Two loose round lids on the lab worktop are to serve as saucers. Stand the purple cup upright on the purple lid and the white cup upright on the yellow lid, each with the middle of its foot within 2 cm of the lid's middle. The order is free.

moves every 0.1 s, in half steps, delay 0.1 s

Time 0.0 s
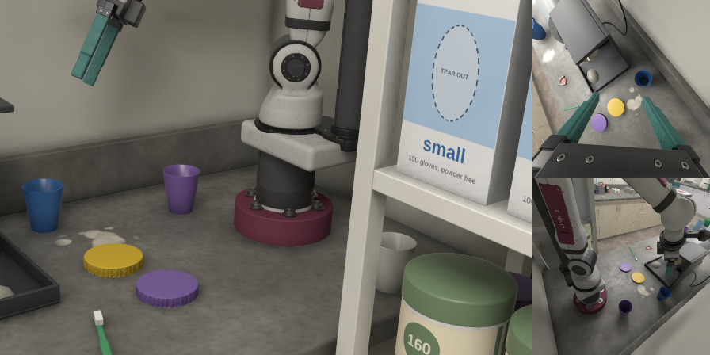C520 R433573552464588468498534594080

hold
R505506489502490500500
R514514470504476501500
R527524447504460499500
R540534426506442499500
R553540416506430501500
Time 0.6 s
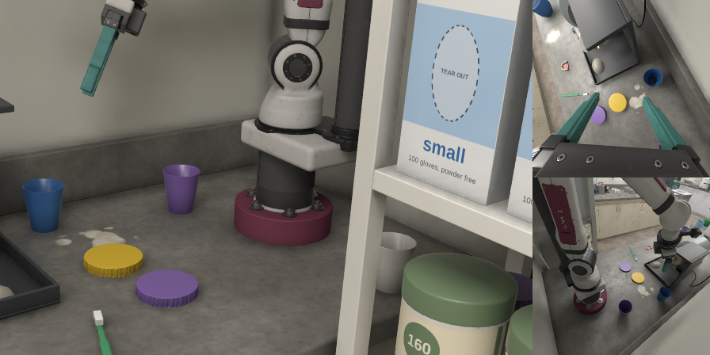C520 R439578541475589463471529591080

R563542415504424501500
R571540418502422500500
R576538423498422500500
R584538430496424499500
R589536437496424499500
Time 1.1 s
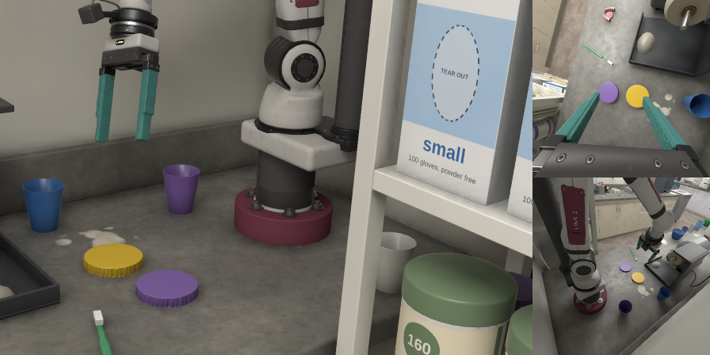C520 R458589520503591458418526551080

R594536444494422501500
R597534450492422501500
R600532458490422499500
R603532465488422496500
R608532474486424496500
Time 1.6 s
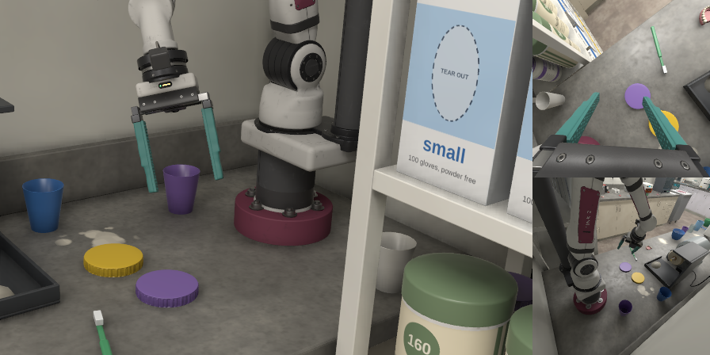C520 R484599507531589465405525481080

R609530484484424496500
R610528494483422494500
R611526500483424492500
R610526510483426492500
R607524518481426490500
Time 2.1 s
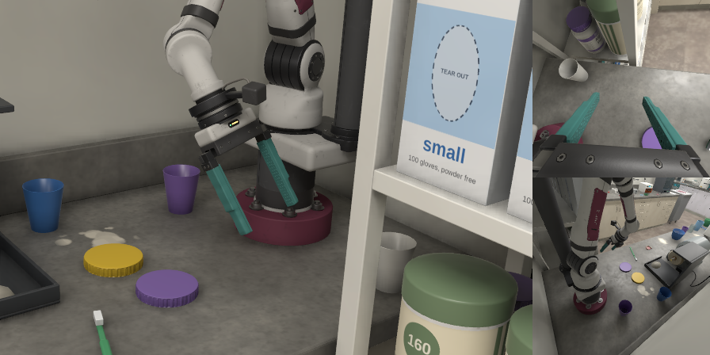C520 R511606505551584481437522426080

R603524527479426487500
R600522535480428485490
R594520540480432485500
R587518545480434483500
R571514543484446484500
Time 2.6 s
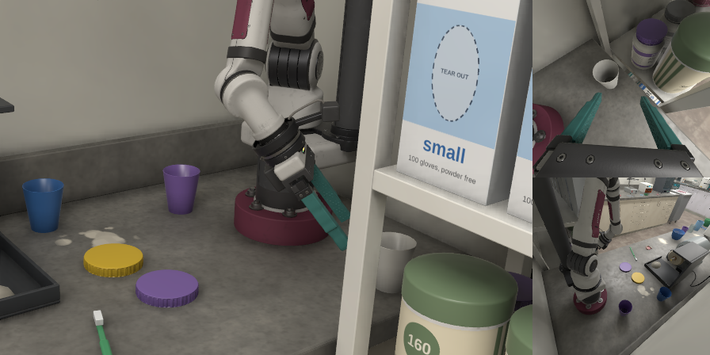C520 R538612513563577506499508400070

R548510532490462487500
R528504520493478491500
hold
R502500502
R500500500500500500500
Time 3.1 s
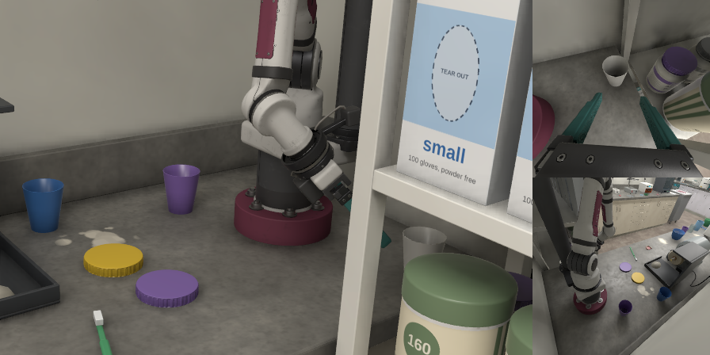C520 R547614519566573517524500403070

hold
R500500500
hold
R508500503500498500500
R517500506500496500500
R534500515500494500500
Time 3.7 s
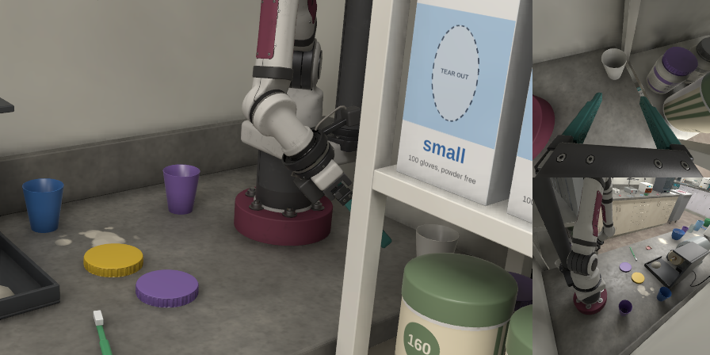C520 R548614520566573517525500403070

R553500525500492498500
R560498532500492498500
R556498535500490500500
R544498532500492500500
R529500522500496498500
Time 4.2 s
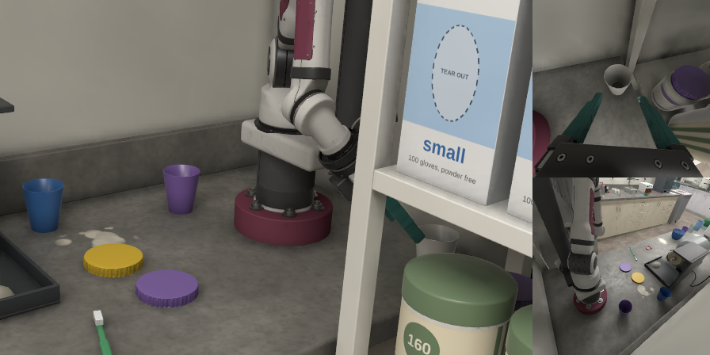C520 R562614527564574523533500406070

R517500512500498498500
hold
hold
R500502502
R508510503
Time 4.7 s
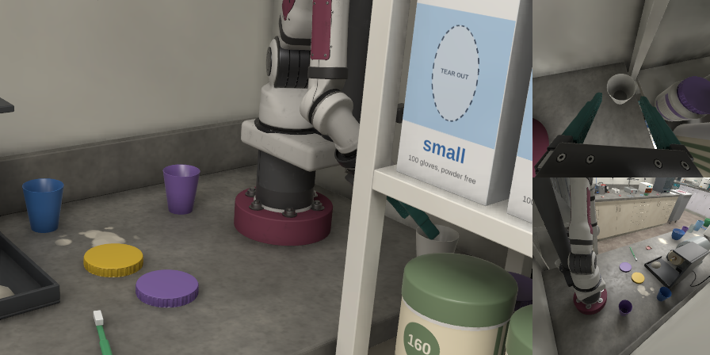C520 R565614529564573524534500406070

R515520506
R525536509
R533550512
R533550512
R529546512
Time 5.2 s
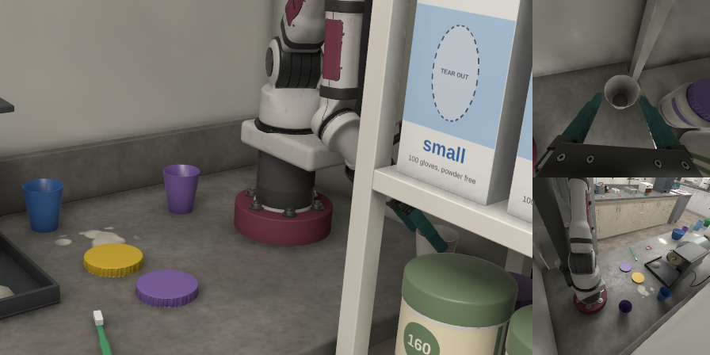C520 R571624532564573524535501406070

R523534509
R515522506
R508510503
R502504500
hold
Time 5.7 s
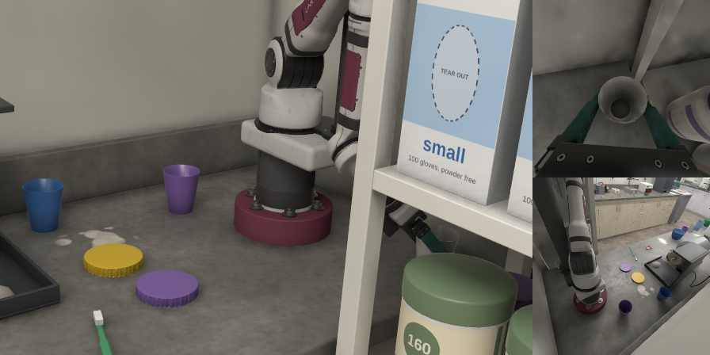C520 R576630534564573524535500406070

R500500500500500500497
R500498500500500500496
hold
R500500500500500500497
hold
